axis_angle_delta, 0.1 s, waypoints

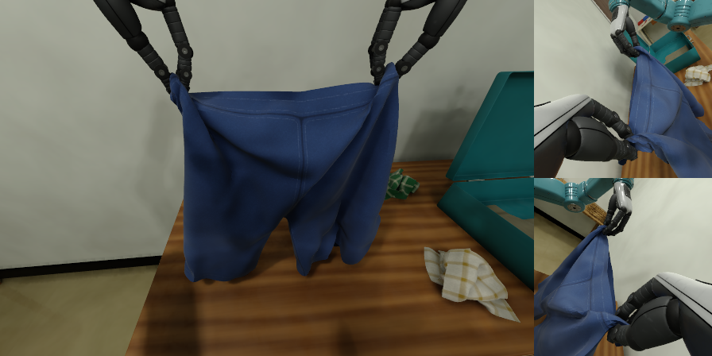R 490 -216 467, 7 13 -99, 48 86 15, 0, tips 16 41 125, 22 55 125, 4 50 127. L 489 92 464, 7 -13 -99, -46 88 -15, 0, tips 17 -46 125, 25 -60 126, 3 -54 127. Base. Head -6 37. Camera 197 -9 515, 79 -8 -60, -10 -99 0

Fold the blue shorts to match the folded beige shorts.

right position: -0.6 -0.2 2.8; rotation: 0.63 -0.40 -0.67 1.5; gripper: 0.0; thumb: 0.3 3.2 -1.6; index: -0.2 -1.7 -0.8; middle: 0.1 -1.3 -0.7
left position: -0.4 0.0 2.6; rotation: -0.56 -0.21 0.80 1.9; thumb: 0.2 -3.3 -1.5; index: -0.5 2.0 -0.9; middle: 0.2 1.2 -0.7
base: 0.0 -0.1 0.0
head: 0.7 -1.0
